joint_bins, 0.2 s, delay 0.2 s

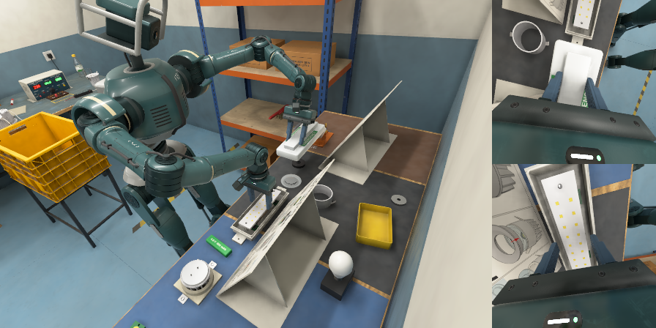R joints 85 17 -107 89 -94 71 -7, 449 -35 64, 0 1 -100, -99 17 0, 60. L joints 102 50 -112 91 117 -68 113, 490 214 178, -6 -35 -94, -99 16 0, 43. Torso joints 427. Base. Camera 772 -632 754, -41 68 -61, 89 45 -10

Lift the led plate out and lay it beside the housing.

127 128 127 127 127 127 128 139 128 128 128 128 128 128 128 78 128 128 128 128
